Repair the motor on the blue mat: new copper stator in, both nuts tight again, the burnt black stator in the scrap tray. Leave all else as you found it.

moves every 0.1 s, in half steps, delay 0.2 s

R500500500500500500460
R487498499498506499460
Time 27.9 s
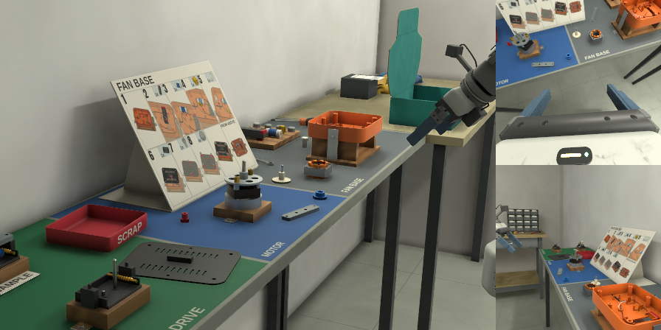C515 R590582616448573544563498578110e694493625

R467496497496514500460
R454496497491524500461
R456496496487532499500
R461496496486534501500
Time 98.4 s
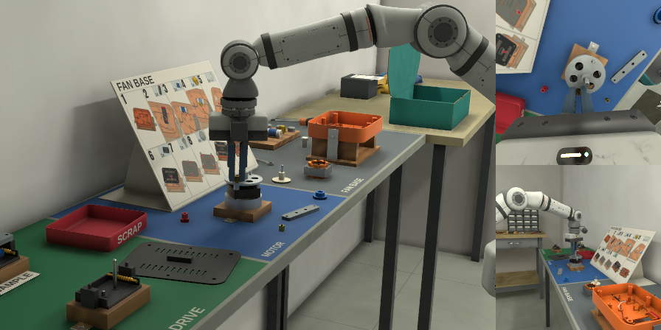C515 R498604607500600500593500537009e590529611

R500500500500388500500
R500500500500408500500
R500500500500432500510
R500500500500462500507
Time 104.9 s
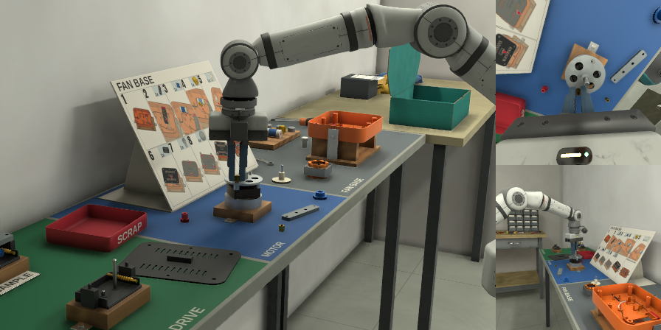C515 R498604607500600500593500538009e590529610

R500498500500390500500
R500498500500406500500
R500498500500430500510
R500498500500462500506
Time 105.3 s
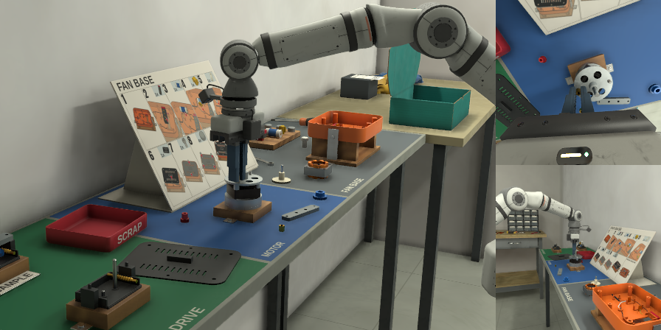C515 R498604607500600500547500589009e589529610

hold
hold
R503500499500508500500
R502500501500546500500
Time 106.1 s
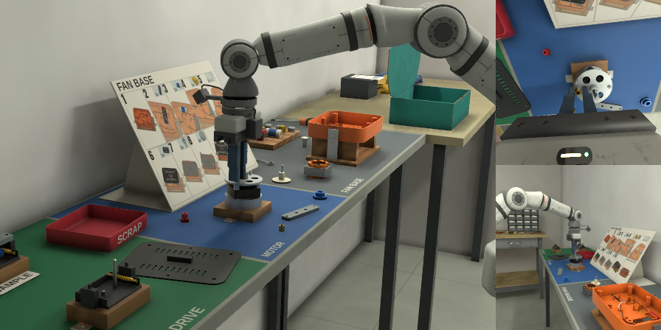C515 R498604607500600500562500579015e590529611

R500500500500614500500
R500500500501614498500
R500498500501616498500
R500500500500616500500
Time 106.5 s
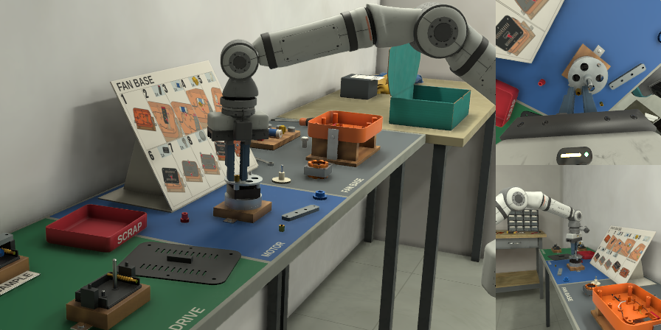C515 R498604607500600500600500507015e590529611

R503500499500616500500
R503498499500616500500
R500500500500616500500
R500500500500614500500
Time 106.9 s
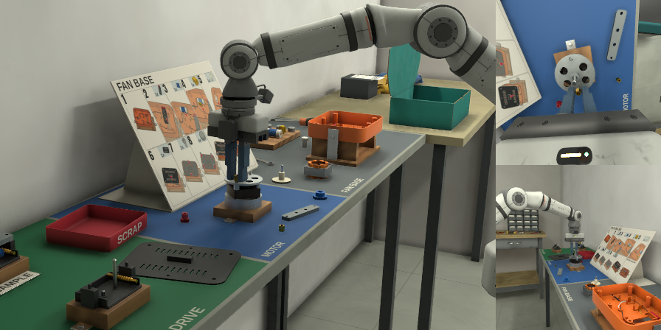C515 R498604607500600500572500430015e590529611

R500500500500614500500
R500498500500616500500
R500498500500616500500
R500498500500616500500
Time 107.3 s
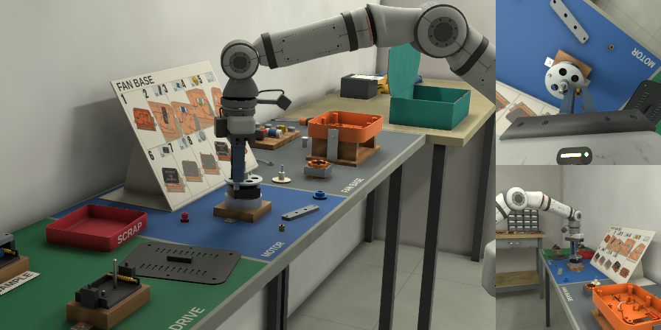C515 R498604607500600500496500400015e590529611

R500500500500614500500
R500500500500614500500
R500500500500616500500
R500500500500616500500
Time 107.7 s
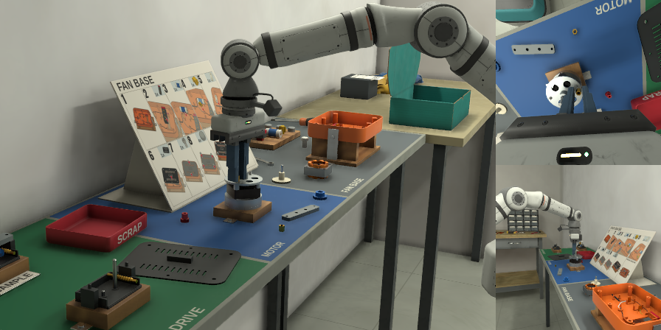C515 R498604607500600500424500436015e590529610

R500500500500616500500
R500500500500616500500
R500498500500612500500
R500498500500592500500
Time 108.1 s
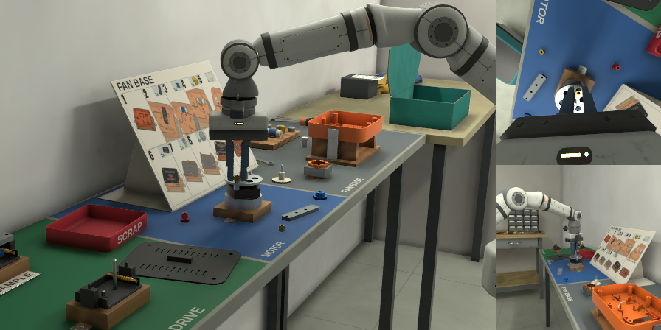C515 R498604607500600500401500514015e590529610

R500500500500568500500
R500500500500538500500
hold
hold
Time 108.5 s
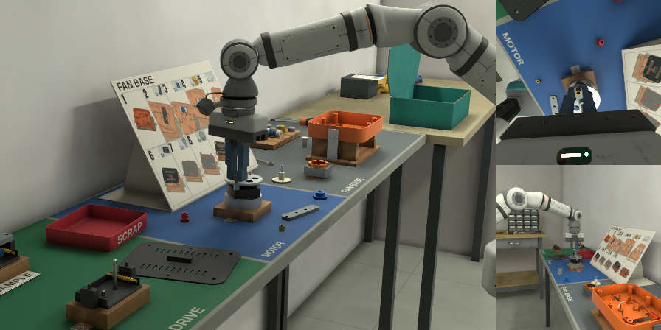C515 R498604607500600500427500568015e590529610

R501500498500498500485
hold
R500500500500500500500
hold
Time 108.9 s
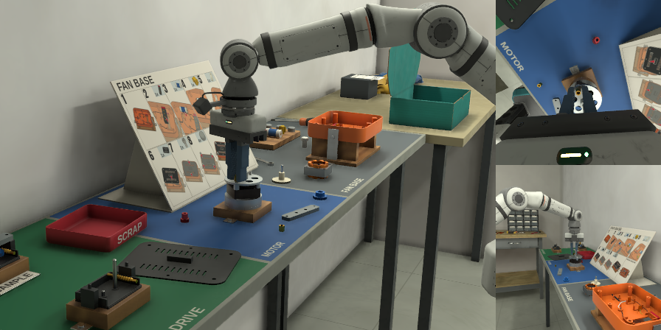C515 R498604607500600500428500569015e590529610

hold
hold
hold
hold
R502500501500454500500
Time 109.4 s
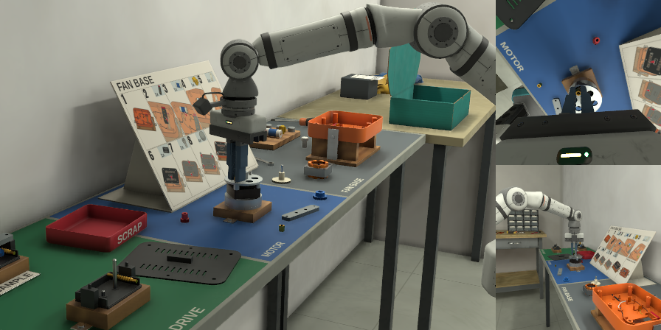C515 R498604607500600500428500569009e590529610

R502500501500406500500
R502500501501386498500
R502500501501386498500
R502500501500384500500
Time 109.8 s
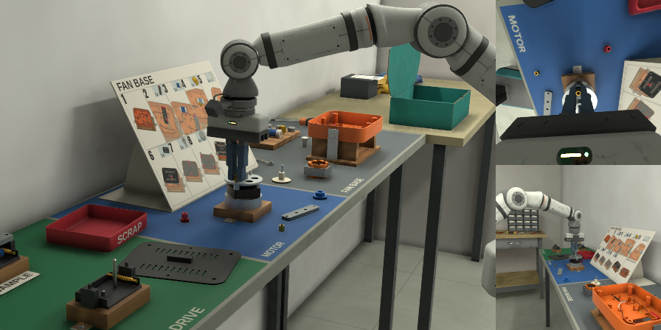C515 R498604607500600500403500523009e590529610

R502500501500384500500
R500500500501384498500
R500500500500386500500
R500500500500386500500
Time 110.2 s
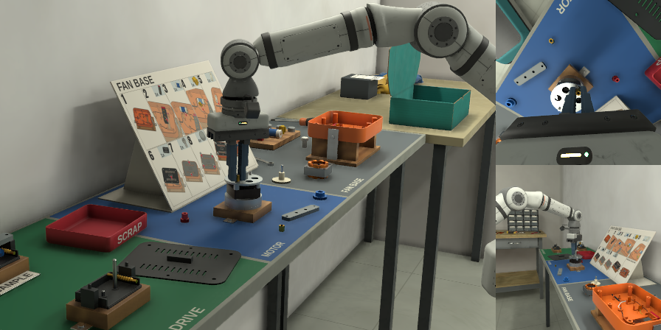C515 R498604607500600500418500443009e590529610

R500500500500384500500
R500500500500384500500
R500500500500384500500
R500500500500384500500
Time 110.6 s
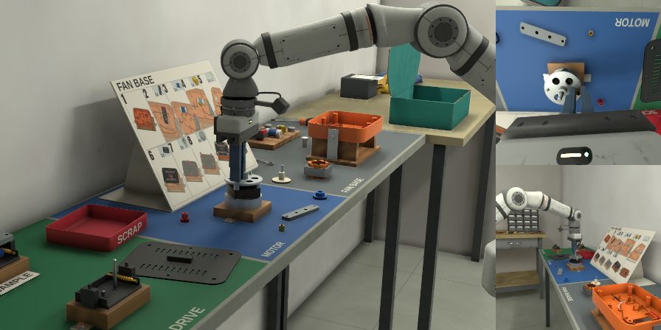C515 R498604607500600500486500401009e590529610

R500500500500384500500
R500500500500386500500
R500500500500386500500
R500500500500384500500
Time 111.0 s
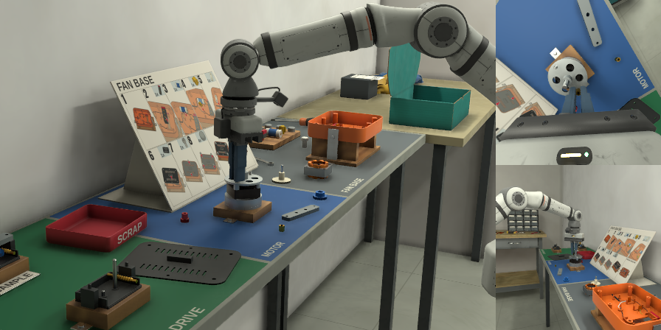C515 R498604607500600500565500424009e590529611

R501500498500384500500
R501500498500384500500
R501500498500384500500
R501500498500384500500
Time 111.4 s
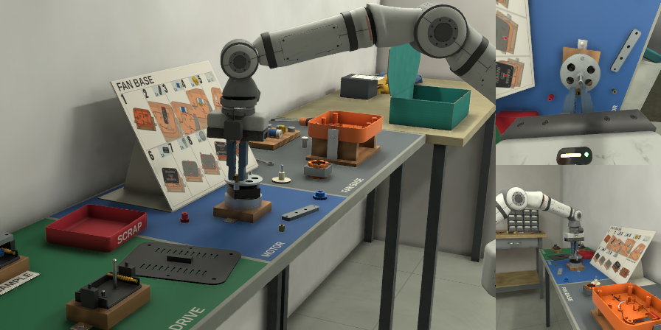C515 R498604608500600500600500497009e590529610

R501500498500386500500
R501500498500386500500
R501500498500388500500
R501500498500406500500
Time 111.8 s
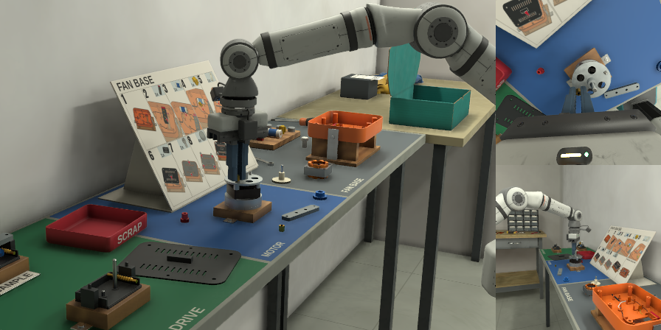C515 R498604607500600500570500572009e590529610

R503500499500432500510
R503500499500464500507
hold
R500498500500498500500
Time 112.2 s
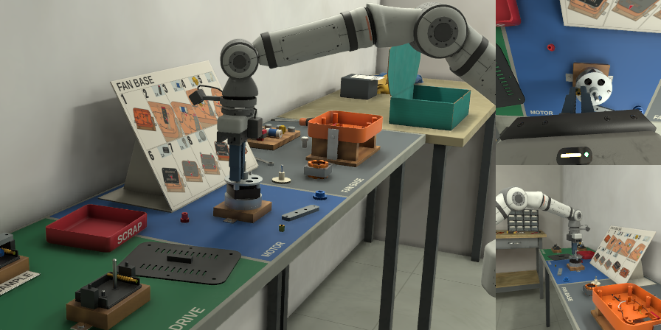C515 R498604607500600500525500597016e590529610

R500498500500508500500
R500498500500546500500
R500500500500588500500
R500500500500612500500
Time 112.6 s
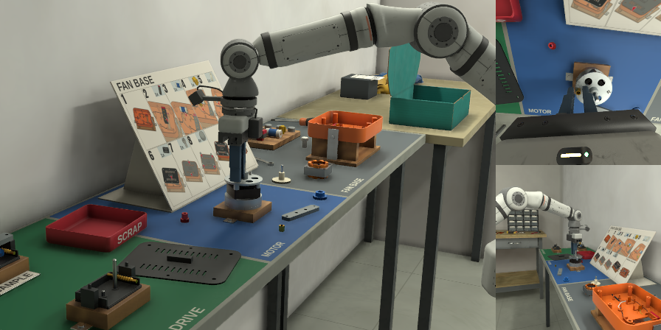C515 R498604607500600500537500593016e590529610

R500500500500616500500
R500498500500616500500
R500500500500614500500
R500500500500614500500
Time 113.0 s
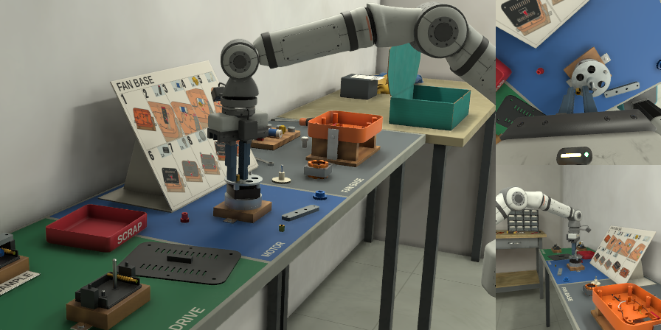C515 R498604607500600500593500537016e590529610

R500500500500616500500
R500498500500616500500
R500498500501616498500
R500500500501616498500
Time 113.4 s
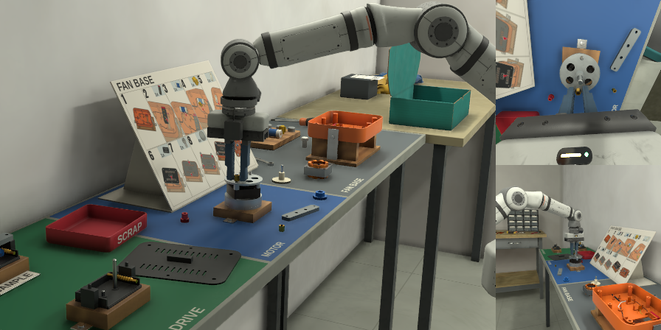C515 R498604607500600500590500456016e590529611

R500500500500616500500
R502500501500614500500
R502500501500614500500
R500500500500616500500
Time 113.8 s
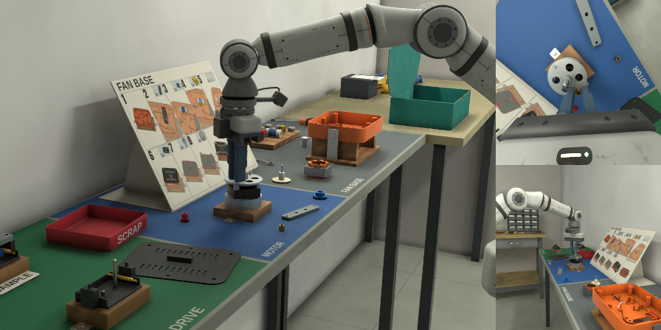C515 R498604607500600500527500404016e590529610

R500500500500616500500
R500498500500616500500
R500500500500616500500
R500500500500614500500
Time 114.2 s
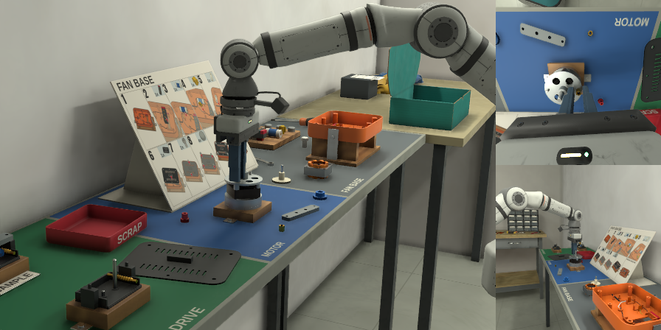C515 R498604607500600500446500416016e590529611

R501500498500614500500
R500500500500616500500
R500500500500616500500
R500498500500616500500
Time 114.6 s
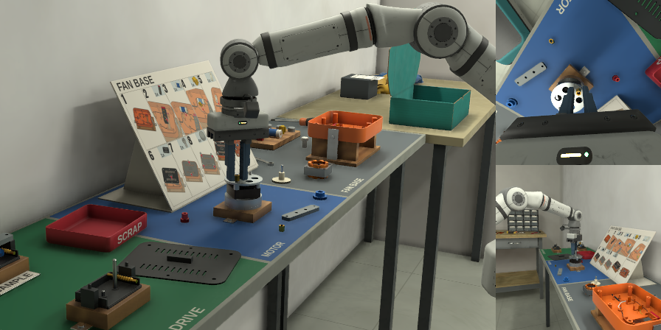C515 R498604607500600500401500483016e590529610

R500498500500612500500
R500500500500592500500
R500500500500568500500
R500500500500538500500
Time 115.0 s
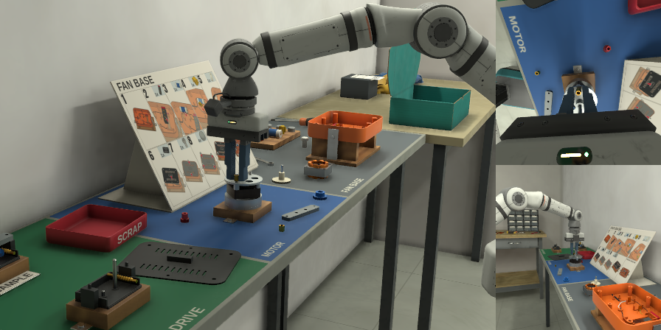C515 R498604607500600500418500557016e590529611

hold
hold
R500500500500500500484
hold
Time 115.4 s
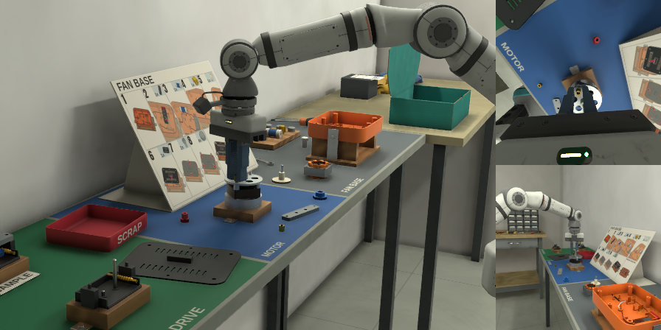C515 R498604607500600500428500570016e590529611

hold
hold
hold
hold
R500500500500452500500
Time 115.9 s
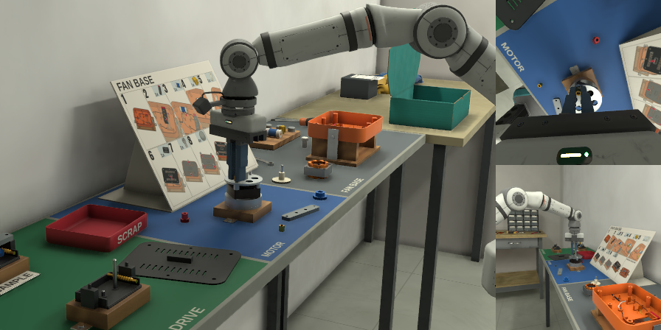C515 R498604607500600500429500570009e589529611

R500498500500406500500
R500498500500386500500
R500498500500386500500
R500498500500384500500
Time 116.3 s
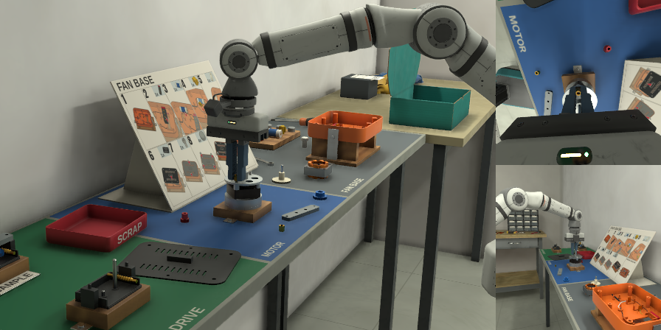C515 R498604607500600500403500524009e589529610

R500500500500384500500
R500498500499384502500
R500498500500386500500
R500498500500386500500
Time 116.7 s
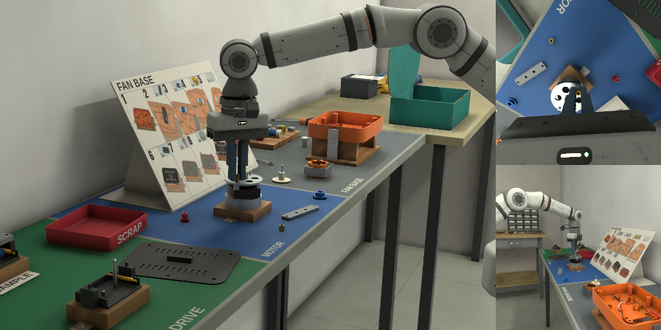C515 R498604607500600500417500444009e589529610

R500498500498384499500
R500498500500384500500
R500498500498384499500
R500498500498384499500
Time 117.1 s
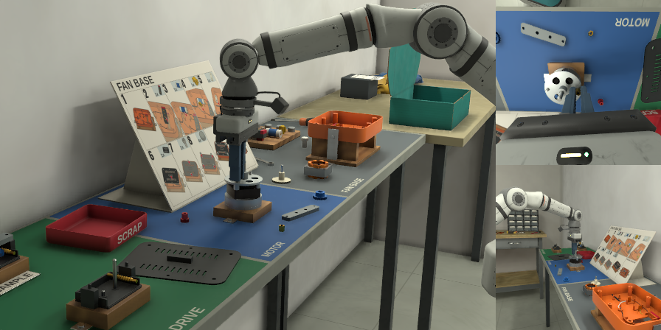C515 R498604607500600501486501401009e590529610

R500498500498386499500
R500498500498386499500
R500498500498384499500
R500498500500384500500
